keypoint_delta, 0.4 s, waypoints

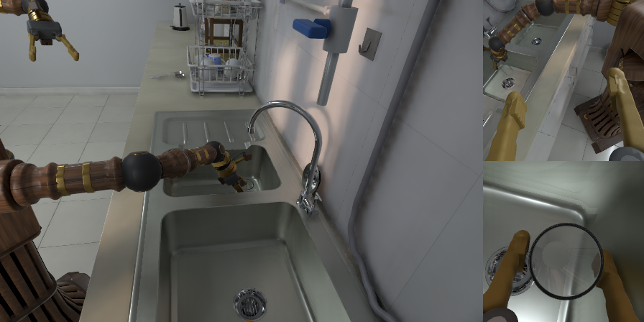R 56 682 793, 54 84 10, 17 0 -98, 80. L -556 273 907, 50 53 -69, -76 -12 -64, 100. Camera 799, 4 57 82, 100 -7 0

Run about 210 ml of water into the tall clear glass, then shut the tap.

R457442492506497501506497501 L500500500500500500500500500
